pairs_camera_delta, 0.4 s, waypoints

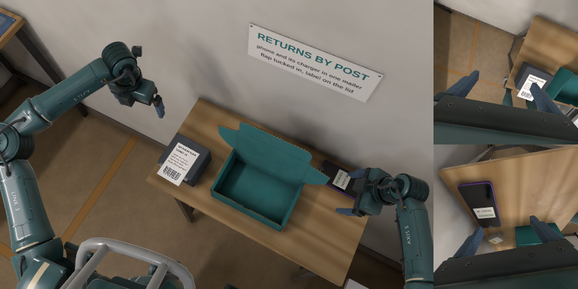R 361 133 990, -32 16 93, -41 87 -29, 99. L -206 -104 980, 4 40 92, 93 33 -18, 110. Base. Camera 1055, -4 -40 -92

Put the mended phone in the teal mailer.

R: position x=+31 y=-33 z=+26 rotation rx=-1.3 ry=-0.5 rz=+9.8 | L: position x=+0 y=+0 z=+0 | base forward=+0 left=+0 turn_left=+0.0
